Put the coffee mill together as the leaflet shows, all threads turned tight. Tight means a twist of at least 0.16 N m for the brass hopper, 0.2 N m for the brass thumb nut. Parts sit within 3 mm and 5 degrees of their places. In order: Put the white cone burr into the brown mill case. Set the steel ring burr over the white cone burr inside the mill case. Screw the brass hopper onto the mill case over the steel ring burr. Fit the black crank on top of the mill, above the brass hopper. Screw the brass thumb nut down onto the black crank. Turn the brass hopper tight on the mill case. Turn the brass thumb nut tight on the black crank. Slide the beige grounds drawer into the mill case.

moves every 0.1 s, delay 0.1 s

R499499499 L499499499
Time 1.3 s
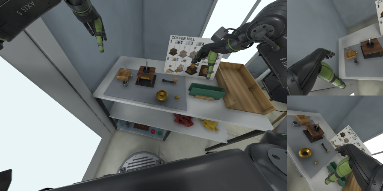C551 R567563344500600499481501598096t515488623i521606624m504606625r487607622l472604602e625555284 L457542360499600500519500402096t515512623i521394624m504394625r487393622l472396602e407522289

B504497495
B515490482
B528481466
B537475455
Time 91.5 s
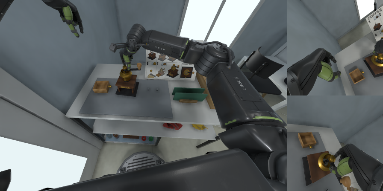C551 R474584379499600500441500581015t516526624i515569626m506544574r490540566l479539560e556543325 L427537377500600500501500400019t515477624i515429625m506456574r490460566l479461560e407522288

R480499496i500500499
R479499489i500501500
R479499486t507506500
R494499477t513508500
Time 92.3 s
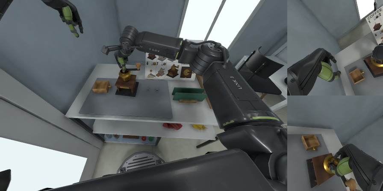C551 R471584372499600500441499580015t519528624i516572626m506544574r490540566l479539560e559542325 L427537377500600500501500400019t515477624i515429625m506456574r490460566l479461560e407522288

R523500513t497498500i499495499
R508501521i499493499
R489501526t499499500i499492499
R478499512i500497500
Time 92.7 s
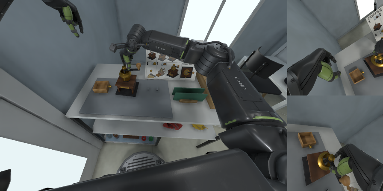C551 R476584378500600500441500581016t516526624i515570626m506544574r490540566l479539560e561542325 L427537377500600500501500400019t515477624i515429625m506456574r490460566l479461560e407522288

R480499496i500501500
R480499489
R480499486t508507500
R494499477t513509500
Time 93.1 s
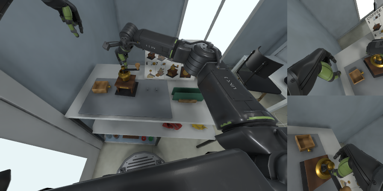C551 R467585379500600500441500581023t505518624i515568625m506544574r490540566l479539560e549542325 L427537377500600500501500400019t515477624i515429625m506456574r490460566l479461560e406522288

R512498472t515511499
R521498485t508508499
R520499501t499500500
R522500509t497497501
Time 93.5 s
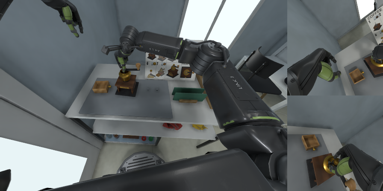C551 R471584372499600501441499581014t519528624i515571626m506544574r490540566l479539560e558541325 L427537377500600500501500400019t515477624i515429625m506456574r490460566l479461560e407522288

R524500513i499495499
R508500521i498493499
R488501525i499491499
R478499512t499500500i500497500
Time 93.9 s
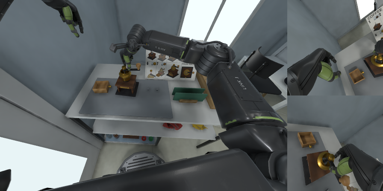C551 R476585378500600500441500581016t516525625i515570625m506544574r490540566l479539560e561542325 L427537377500600500501500400019t515477624i515429625m506456574r490460566l479461560e407522288

R480499496i500501500
R480498489
R480499488t508506499i500501500
R491499484t513509499
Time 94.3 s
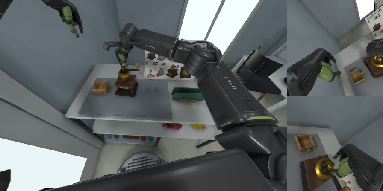C551 R468585380500600500441500581022t504519624i515568625m507544574r490540566l479539560e551542325 L427537377500600500501500400019t515477624i515429625m506456574r490460566l479461560e406522288

R504499483t515511499
R506498488t514512499
Rt503504500
Rt497498501
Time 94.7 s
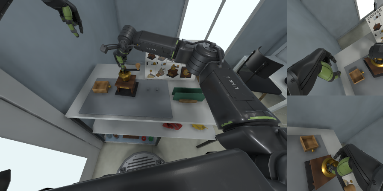C551 R468585375500600500441500581013t519528624i515568625m506544574r490540566l479539560e554542325 L427537377500600500501500400019t515477624i515429625m506456574r490460566l479461560e407522288

hold
Rt497497500
hold
R501497499t499494500i500506500
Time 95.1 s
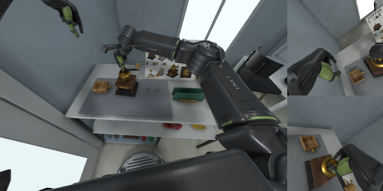C551 R468585374500600500441500581015t516526624i515568625m506544574r490540566l479539560e554541325 L427537377500600500501500400019t515477624i515429625m506456574r490460566l479461560e407522288

R501489499t499490500i500510500
R502480500i500509500
R507476503500503500500
R513478508500507500500
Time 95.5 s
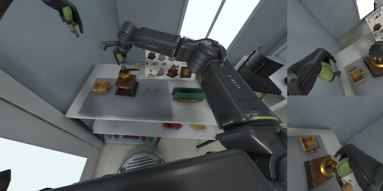C551 R468580375500600500441500581028t515517624i515577625m506544574r490540566l479539560e554539325 L427537377500600500501500400019t515477624i515429625m506456574r490460566l479461560e407522288

R522485517500512500500
R530494524500515500500
R532499526500516500500
R528502522500515500500
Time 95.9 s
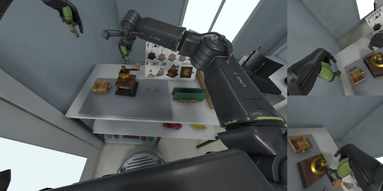C551 R476574382500600500455500589030t515516624i515578625m506544574r490540566l479539560e556536325 L427537377500600500501500400019t515477624i515429625m506456574r490460566l479461560e407522288

R518508514500510500500
R510515507500505500500
R505516501
R504512497
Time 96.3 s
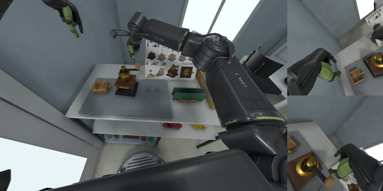C551 R485579389500600500470500595030t515515624i515578625m506544574r490540566l479539560e558538325 L427537377500600500501500400019t515477624i515429625m506456574r490460566l479461560e406522288

R504507493
R505502491
R505499491
R506499491
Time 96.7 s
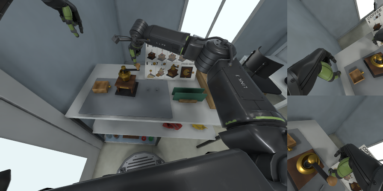C551 R486582387500600500470500595029t516517624i515578625m506544574r490540566l479539560e561539325 L427537377500600500501500400019t515477624i515429625m506456574r490460566l479461560e406522288

R507499491t498495501
R508499490t497493501
R508499490t496490501
R509499490t494487500
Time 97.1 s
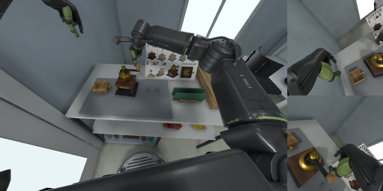C551 R488582384499600500470500595022t519524624i515578625m506544574r490540566l479539560e565538324 L427537377500600499501499400019t515477624i515429625m506456574r490460566l479461560e407522287

R509500490t493484500
R509500489t492482500
R508501488t493481500
R508501489t493480500
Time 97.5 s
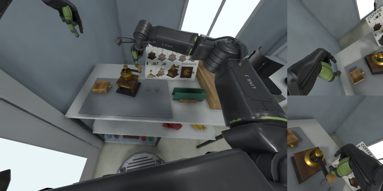C551 R490581381500600500470500595023t517523624i515578625m506544574r490540566l479539560e568538324 L427537376500600500501500400019t515477624i515429625m506456574r490460566l479461560e407522287

R508501490t493482500
R509500492t491487499
R508499492500500500500t495497499
R506499492t502508500
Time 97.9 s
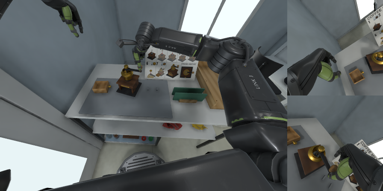C551 R493582378500600500470500595043t511503624i515578625m506544574r490540566l479539560e572538324 L427537377500600500501500400019t515477624i515429625m506456574r490460566l479461560e407522288

R505499492t505512501
R505498491
R504498491t503506500
R504498492
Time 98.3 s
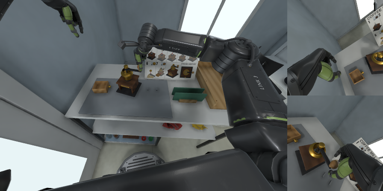C551 R495582374500600500470500595033t514513624i515578625m506544574r490540566l479539560e575538323 L427537377500600500501500400019t515477624i515429625m506456574r490460566l479461560e406522288

R503495496
R499491501
R492484508500499500500
R486481512500498500500t500504500i500495500
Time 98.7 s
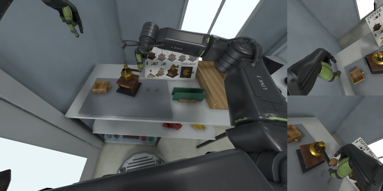C551 R495580373500600500470500595030t515515624i515578625m506544574r490540566l479539560e576537322 L427537377500600500501500400019t515477624i515429625m506456574r490460566l479461560e406522288

R477485509500493500500
R469493503500488500500t500504500i500495500
R463497499501484500500t500503500i500496500
R462499498501484500500t500503500
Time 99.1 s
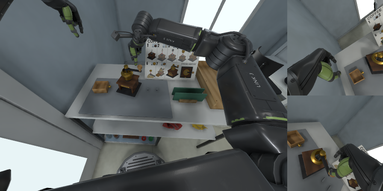C551 R486575377500600499460501592025t515519624i515573625m506544574r490540566l479539560e567535324 L427537377500600500501500400019t515477624i515429625m506456574r490460566l479461560e406522288

R470503498500487500500t500503500
R480508498500491500500t500503500i500496499m500500499
R490512499500495501500i500499500m499500500
R496515499501498501500t500503500i500496500
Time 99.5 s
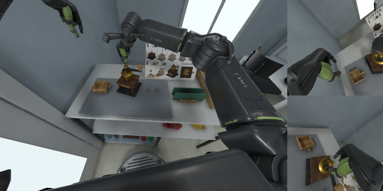C551 R473576376501600499443501582019t515522624i515570625m506544574r490540566l479539560e557537325 L427537377500600500501500400019t515477624i515429625m506456574r490460566l479461560e407522288

R500517499t500499500i500501500m500500501
R501515499t500499500
R501508499
hold
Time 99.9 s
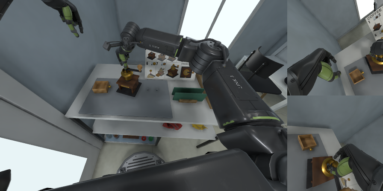C551 R471583376500600500442500581018t515523624i515569625m506543575r490540566l479539560e556541325 L427537377500600500501500400019t515477624i515429625m506456574r490460566l479461560e406522288

hold
hold
R501489499t500492500i500508500
R502481500
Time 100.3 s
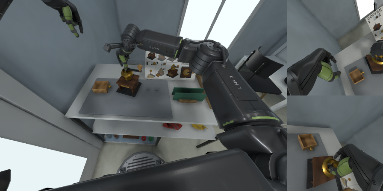C551 R471584376500600500442500581019t515523624i515570625m506543575r490540566l479539560e556541325 L427537377500600500501500400019t515477624i515429625m506456574r490460566l479461560e407522288

R507479503500504500500t500494500
R512483506500508500500
R518489510500513500500
R523496513500517500500
